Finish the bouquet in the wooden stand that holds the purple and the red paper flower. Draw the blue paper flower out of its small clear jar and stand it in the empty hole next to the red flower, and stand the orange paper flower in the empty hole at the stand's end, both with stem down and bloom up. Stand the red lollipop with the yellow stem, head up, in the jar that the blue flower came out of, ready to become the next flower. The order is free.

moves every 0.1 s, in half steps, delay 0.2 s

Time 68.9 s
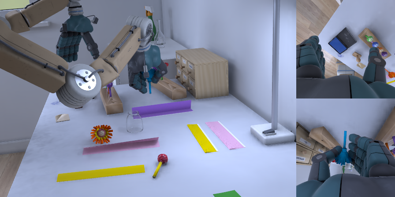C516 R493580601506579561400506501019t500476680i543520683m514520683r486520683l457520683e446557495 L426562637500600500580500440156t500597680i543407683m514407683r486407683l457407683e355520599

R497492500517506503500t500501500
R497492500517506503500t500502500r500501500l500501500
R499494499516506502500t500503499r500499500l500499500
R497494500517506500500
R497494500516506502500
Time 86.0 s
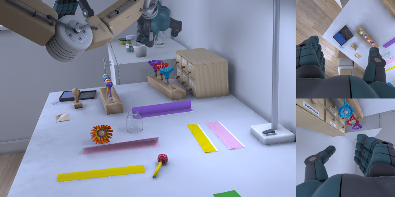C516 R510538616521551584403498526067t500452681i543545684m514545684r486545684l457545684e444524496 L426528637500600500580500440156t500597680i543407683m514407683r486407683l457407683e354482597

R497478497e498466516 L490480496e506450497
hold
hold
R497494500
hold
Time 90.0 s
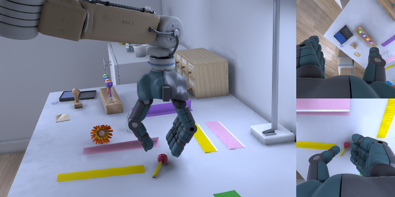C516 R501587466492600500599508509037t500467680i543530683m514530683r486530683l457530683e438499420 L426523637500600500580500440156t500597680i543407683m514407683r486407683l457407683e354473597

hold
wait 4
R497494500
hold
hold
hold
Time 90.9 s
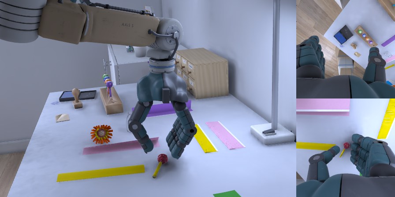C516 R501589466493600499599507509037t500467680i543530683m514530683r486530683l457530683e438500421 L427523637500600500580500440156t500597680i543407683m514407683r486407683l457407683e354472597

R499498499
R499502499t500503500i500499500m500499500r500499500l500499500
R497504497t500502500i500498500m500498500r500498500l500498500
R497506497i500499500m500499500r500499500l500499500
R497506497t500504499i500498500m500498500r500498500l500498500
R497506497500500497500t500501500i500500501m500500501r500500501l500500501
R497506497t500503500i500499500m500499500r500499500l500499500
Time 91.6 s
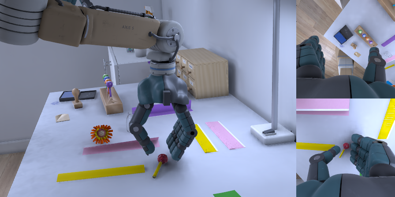C516 R501590466493600499599507509034t500469680i543528683m514528683r486528683l457528683e438502422 L427523637500600500580500440156t500597680i543407683m514407683r486407683l457407683e354472597

R497506497t500501500
R499504499t500500501
R499504499
R496506499
R496506499
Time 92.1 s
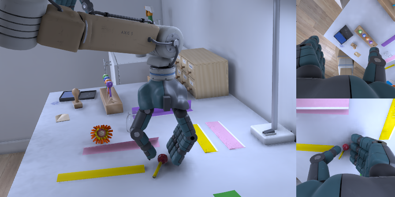C516 R501593465493600499599507509031t500471680i543527683m514527683r486527683l457527683e437503422 L427523637500600500580500440156t500597680i543407683m514407683r486407683l457407683e354472597

R496506499
R497506500
R497506500
R496496499 L492498497
R496494499
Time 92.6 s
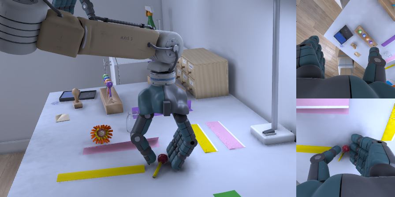C516 R501596465493600499599507509032t500470681i543527683m514527683r486527683l457527683e437506423 L427523637500600500580500440156t500597680i543407683m514407683r486407683l457407683e354472597

hold
hold
hold
hold
Rt500504499i500498500m500498500r500498500l500498500
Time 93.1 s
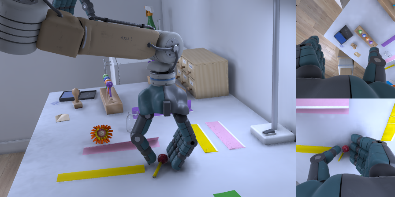C516 R501596465494600500599506509031t500470681i543527683m514527683r486527683l457527683e437505423 L427523637500600500580500440156t500597680i543407683m514407683r486407683l457407683e354472597

R497494500t500506499i500496500m500496500r500496500l500496500
Ri500496500m500496500r500496500l500496500
Rt500505500i500496500m500496500r500496500l500496500
Rt500505500i500496500m500496500r500496500l500496500
R499496499i500496500m500496500r500496500l500496500
Rt500505500i500496500m500496500r500496500l500496500
Rt500499500i500496500m500501500r500496500l500496500
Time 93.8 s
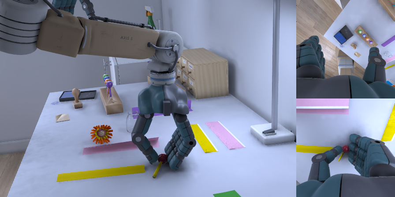C516 R501596465494600499599506509020t500476680i543522683m514522683r486522683l457522683e437505423 L427523637500600500580500440156t500597680i543407683m514407683r486407683l457407683e354472597

Rt500499500i500496500r500501500l500496500
Ri500495500r500501500l500495500
hold
hold
hold
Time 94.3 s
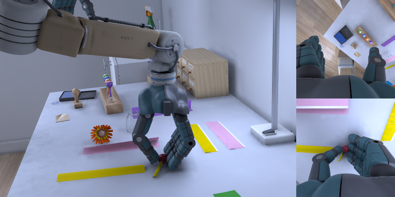C516 R502596465494600499599506509017t500476681i543519683m514519683r486519683l457519683e437505423 L427523637500600500580500440156t500597680i543407683m514407683r486407683l457407683e354472597

R496496499i500495500l500495500
hold
R496498499t500502499i500499500m500499500r500499500l500499500
Rt500505498
Rt500507498i500498499m500498499r500498499l500498499
Rt500507498i500497499m500497499r500497499l500497499
R496492499
R496476499
R497458500
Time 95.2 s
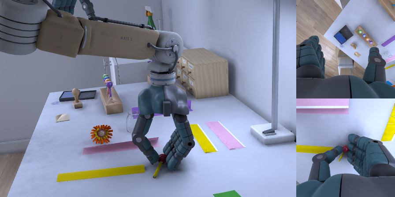C516 R501596465494600500599506509015t500477680i543518683m514518683r486518683l457518683e437506423 L427523637500600500580500440156t500597680i543407683m514407683r486407683l457407683e354472597

R501446507501502496500
R505442520503504492500
R508440543506506483500
R510440565510508473500
R507440588515510466500
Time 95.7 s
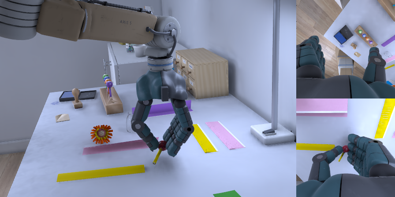C516 R502588467496600500600504509015t500477680i543518683m514518683r486518683l457518683e438498419 L427523637500600500580500440156t500597680i543407683m514407683r486407683l457407683e354472597

R501442599520512464500
R490444604528510462500
R480448606533506462500
R469456603540506464500
R462462598547508465500
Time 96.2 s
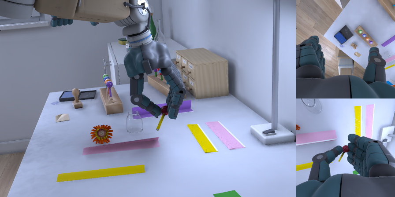C516 R504572489525596512597475498015t500477680i543518683m514518683r486518683l457518683e438490414 L427523637500600500580500440156t500597680i543407683m514407683r486407683l457407683e354472597

R456470587553510474500
R452478574556514480500
R452488557555518488500
R453496543552518497500
R460500528542516501500
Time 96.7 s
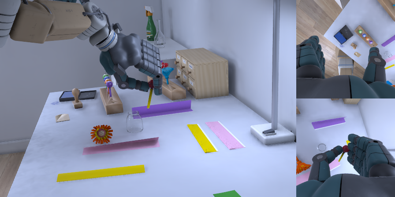C516 R496562516553572544585454474015t500477680i543518683m514518683r486518683l457518683e426503410 L426523637500600500580500440156t500597680i543407683m514407683r486407683l457407683e354472597

R470500518530512502500
R479500510518508502500
R487498504513504502500
R493496501
hold
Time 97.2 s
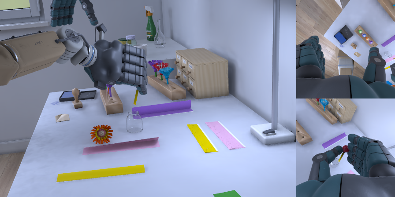C516 R486561526563550560577468446015t500477680i543518683m514518683r486518683l457518683e408521411 L426523637500600500580500440156t500597680i543407683m514407683r486407683l457407683e355471597

hold
R491510506501502499500
R486524511503504497500
R487532507
R493534501501500499500 L492496497
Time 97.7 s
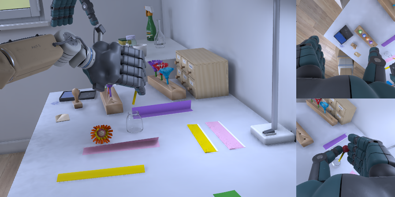C516 R485562527563548561577470444015t500477680i543518683m514518683r486518683l457518683e405523412 L427523637500600500580500440156t500597680i543407683m514407683r486407683l457407683e355472596

R494536494
R492536489
R489534486
R490532487
R492526489
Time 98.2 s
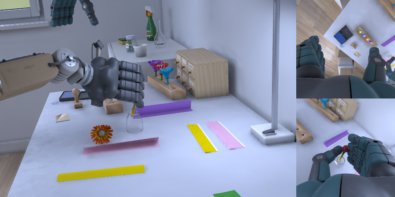C516 R483573527564547560576470442015t500477680i543518683m514518683r486518683l457518683e395531417 L427523637500600500580500440156t500597680i543407683m514407683r486407683l457407683e355471596

R493518493
R496506496
hold
hold
hold
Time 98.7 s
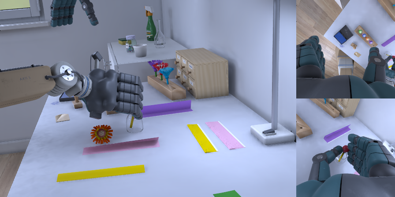C516 R481579525564547561576470442015t500477680i543518683m514518683r486518683l457518683e390533418 L426523637500600500580500440156t500597680i543407683m514407683r486407683l457407683e355471596

R496494499t500503499i500499499m500498499r500498499l500499499
Rt500499500i500499500m500499500r500499500l500499500
R496494499i500501500m500501500r500501500l500501500
R496494499t500498500i500502500m500502500r500502500l500502500
Rt500498500i500503500m500503500r500503500l500503500
Rt500497500i500503500m500504500r500503500l500503500
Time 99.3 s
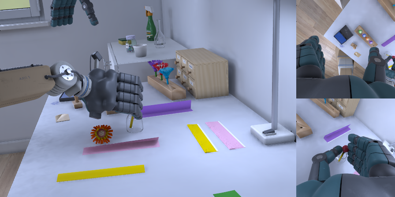C516 R481579524564547560576470442016t500476680i543518683m514518683r486518683l457518683e390533417 L426523637500600500580500440156t500597680i543407683m514407683r486407683l457407683e355471596

Rt500492500i500510500m500510500r500510500l500510500
Rt500490500i500512500m500512500r500512500l500512500
hold
hold
hold
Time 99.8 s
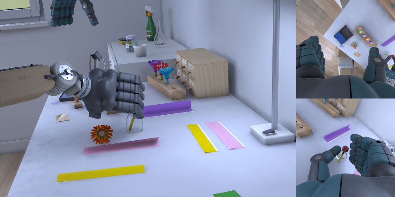C516 R481579524564547560576470443032t500470680i543527684m514527684r486527684l457527684e390533417 L426523637500600500580500440156t500597680i543407683m514407683r486407683l457407683e355471596

R489482491t500497500i500502500m500502500r500502500l500502500
R480468483t500492500i500507500m500507500r500507500l500507500
R476456481t500487500i500512500m500512500r500512500l500512500
R479444484i500511500m500511500r500511500l500511500
R482422493500502503500
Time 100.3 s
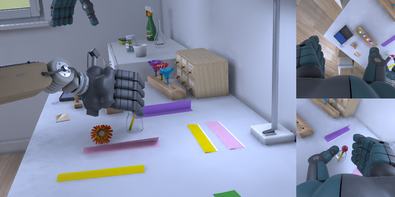C516 R480577523564547560576470443043t500464680i543533684m514533684r486533684l457533684e390530414 L427523637500600500580500440156t500597680i543407683m514407683r486407683l457407683e355471596

R483408503503504511500
R481420512502510526500
R477444514499516540500
R470476501494522548500
R466504485486526549500 L493496498
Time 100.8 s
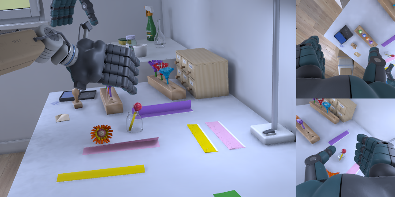C516 R474557521561553559576479439066t500453680i543545684m514545684r486545684l457545684e404516405 L426523637500600500580500440156t500597680i543407683m514407683r486407683l457407683e355471596

R464518471484528546500
R461524463481528546500
R461526457478528546500
R467526457475528546500 L492498494
R474526464477528545500
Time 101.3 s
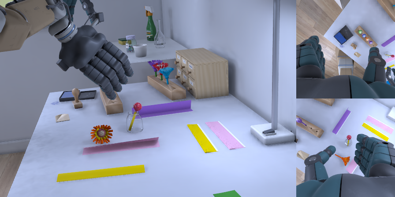C516 R465559516543582538563502423067t500452680i543545684m514545684r486545684l457545684e422506409 L427523637500600500580500440156t500597680i543407683m514407683r486407683l457407683e355471597

R479526473477528545500
R486530486482528542500
R493534498488524539500
R497536506492516530500
R496534507497508517500
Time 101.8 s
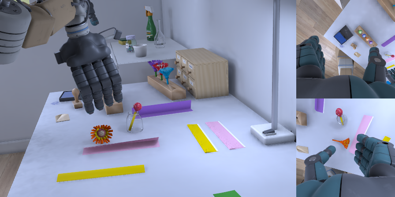C516 R459568507512599512538507408067t500452680i543545684m514545684r486545684l457545684e430509419 L427523637500600500580500440156t500597680i543407683m514407683r486407683l457407683e355471596

R496526504498504507500
R497514500
R499504499
R499500499
hold
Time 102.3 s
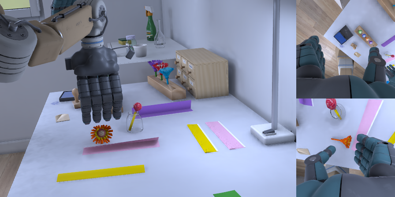C516 R458576509497600508529509405067t500452680i543545684m514545684r486545684l457545684e428519426 L427523637500600500580500440156t500597680i543407683m514407683r486407683l457407683e355471596

hold
hold
R496510501t500503500i500497500m500497500r500497500l500497500
R494524506500502497500t500508500i500492500m500492500r500492500l500492500
R493536507t500512500i500488500m500488500r500488500l500488500
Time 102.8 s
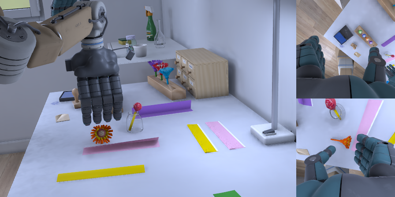C516 R458577509497600508529509405067t500452680i543545684m514545684r486545684l457545684e428519426 L427523637500600500580500440156t500597680i543407683m514407683r486407683l457407683e355471596

R494540506t500512500i500488500m500488500r500488500l500488500
R494538503t500503500i500499500m500499500r500499500l500499500
R496530501t500506499i500498500m500498500r500498500l500498500
R496520501t500504500i500497500m500497500r500497500l500497500
R499512501t500503500i500498500m500498500r500498500l500498500
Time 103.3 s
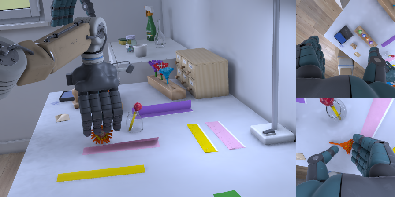C516 R457587510498600508528508404045t500462681i543533684m514533684r486533684l457533684e420528431 L427523637500600500580500440156t500597680i543407683m514407683r486407683l457407683e355471596

Ri500498500m500498500r500498500l500498500
Rt500502500
Rt500504499i500498499m500498499r500498499l500498499
R496496499t500501500i500499500m500499500r500499500l500499500
Rt500502500i500497500m500497500r500497500l500497500
Rt500504500i500496500m500496500r500496500l500496500
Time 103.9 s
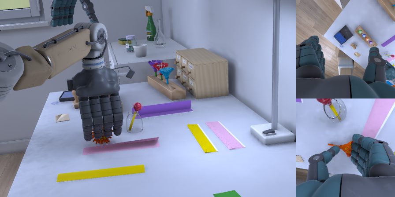C516 R458591511498600508528508404039t500466680i543531683m514531683r486531683l457531683e418531432 L427523637500600500580500440156t500597680i543407683m514407683r486407683l457407683e355471596

Ri500495500m500495500r500495500l500495500
Rt500504500i500495500m500495500r500495500l500495500
Rt500504500i500496500m500496500r500496500l500496500
Rt500504500i500496500m500496500r500496500l500496500
Rt500504500i500496500m500496500r500496500l500496500
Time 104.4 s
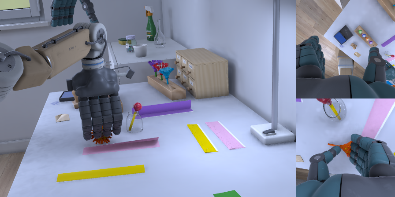C516 R457591511498600508528508404030t500470680i543526683m514526683r486526683l457526683e417531432 L427523637500600500580500440156t500597680i543407683m514407683r486407683l457407683e355471596

Rt500504500i500496500m500496500r500496500l500496500
Rt500504500i500496500m500496500r500496500l500496500
Rt500504500i500496500m500496500r500496500l500496500
Rt500499500i500495500m500501500r500501500l500499500
Ri500495500r500501500l500501500
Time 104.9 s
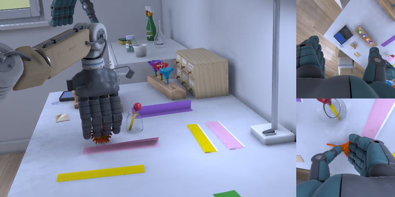C516 R457591511498600508528508404020t500474680i543520683m514520683r486520683l457520683e418531432 L427523637500600500580500440156t500597680i543407683m514407683r486407683l457407683e355471596

Ri500495500
hold
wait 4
Rt500502500i500499500m500499500r500499500l500499500
Rt500505498i500498499m500498499r500498499l500498499
Rt500507498i500497499m500497499r500497499l500497499
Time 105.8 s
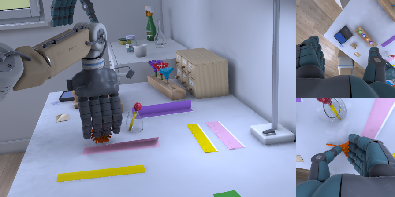C516 R457591511498600508528508404021t500473680i543519684m514519684r486519684l457519684e418531432 L427523637500600500580500440156t500597680i543407683m514407683r486407683l457407683e355471596

hold
hold
hold
R499478499
R499458499
R499448501
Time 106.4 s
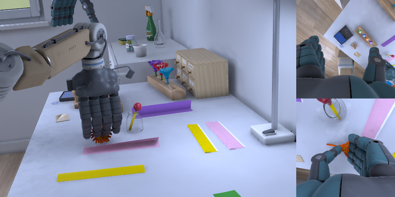C516 R457591511498600508528508404019t500474680i543519683m514519683r486519683l457519683e418531432 L427523637500600500580500440156t500597680i543407683m514407683r486407683l457407683e355471596

R497448500
R497460500
R497474500
R497486500
hold
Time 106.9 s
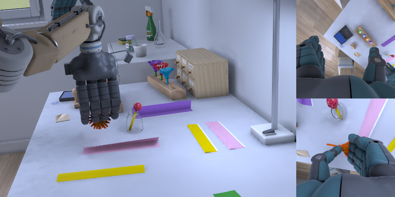C516 R457579511499600508528508404019t500474680i543519683m514519683r486519683l457519683e424524429 L427523637500600500580500440156t500597680i543407683m514407683r486407683l457407683e355471596

hold
hold
hold
R499496499
R500498500
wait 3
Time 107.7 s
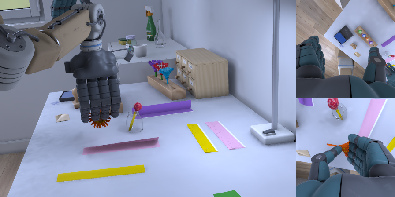C516 R458579511498600508528508404019t500474680i543519683m514519683r486519683l457519683e425523429 L427523637500600500580500440156t500597680i543407683m514407683r486407683l457407683e355471596

R479490504501492501500
R459482509504482504500
R439472517507468504500
R427464528508456503500
R441458546511448497500
R469454560516448490500
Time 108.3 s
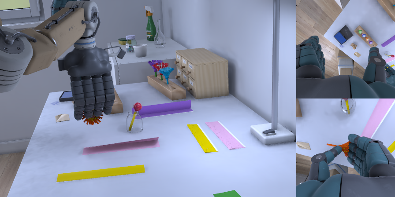C516 R450576513495599511541512409019t500474680i543519683m514519683r486519683l457519683e424524429 L427523637500600500580500440156t500597680i543407683m514407683r486407683l457407683e355471596

R511454575516454479500
R550458583516464471500
R572460583516474468500
R585464576513484468500
R589464569509490466500
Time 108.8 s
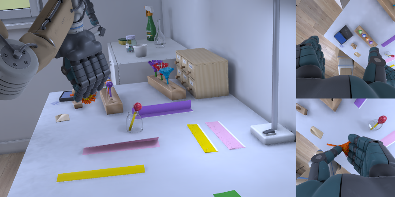C516 R448565531503598522577512438019t500474680i543519683m514519683r486519683l457519683e423532442 L427523637500600500580500440156t500597680i543407683m514407683r486407683l457407683e355471596

R591462568509492466500 L490496496
R592460567508494465500
R595460564505496465500
R595458561502496465500
R594458560501496463500
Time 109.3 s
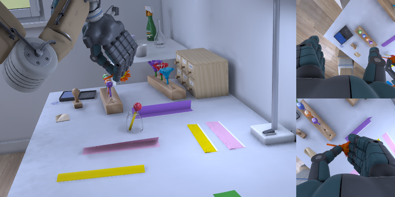C516 R473555551528591532585492448019t500474680i543519683m514519683r486519683l457519683e429533460 L427523637500600500580500440156t500597680i543407683m514407683r486407683l457407683e355471596

R595458558498494460500
R595458561495494460500
R595462564491492459500
R591470568485488456500
R578484572481482457500
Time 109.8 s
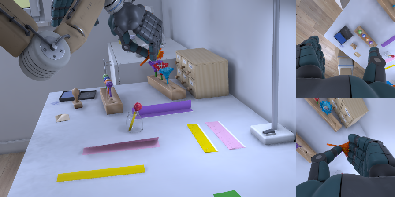C516 R500545568554578533581464454019t500474680i543519683m514519683r486519683l457519683e432531479 L427523637500600500580500440156t500597680i543407683m514407683r486407683l457407683e355471596

R562502576477476459500
R543526579474472461500
R523544578474468464500
R503556569475468471500
R491560556479472478500
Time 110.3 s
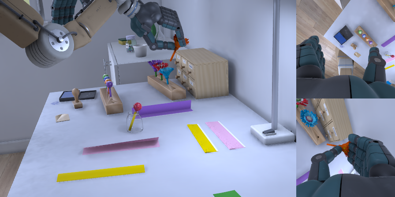C516 R521544589573561532568429480019t500474680i543519683m514519683r486519683l457519683e429528500 L427523637500600500580500440156t500597680i543407683m514407683r486407683l457407683e355472596

R487548538486478486500
R487534521492486491500
R493524507496494496500
R494522500
R496518499
